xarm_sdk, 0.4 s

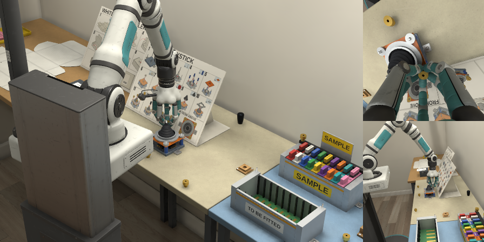R 527 122 876, -8 -6 -99, 99 6 -9, 16, tips 0 -15 146, 14 -7 146, 8 14 146, -11 12 146, -15 -6 147. Base. Camera -980 -1042 2034, 69 50 -52, 59 -81 0
arm.set_servo_cartesian([526.9, 122.2, 876.2, -175.0, 3.3, 93.9])
arm.set_gripper_position(85)
arm.move_thumb(0.0, -15.3, 146.0)
arm.move_index(13.9, -6.6, 145.8)
arm.move_middle(8.3, 13.8, 145.6)
arm.move_ring(-10.9, 12.1, 146.2)
arm.move_little(-15.4, -5.7, 146.6)
base.move(0.0, 0.0, 0.0)

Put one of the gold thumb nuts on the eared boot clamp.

arm.set_servo_cartesian([526.9, 122.9, 876.1, -178.8, 5.8, 45.0])
arm.set_gripper_position(4)
arm.move_thumb(0.0, -6.8, 141.4)
arm.move_index(3.5, 3.0, 138.6)
arm.move_middle(2.4, 2.7, 139.6)
arm.move_ring(-1.4, 1.9, 139.0)
arm.move_little(-1.6, -1.8, 138.8)
base.move(0.0, 0.1, 0.0)
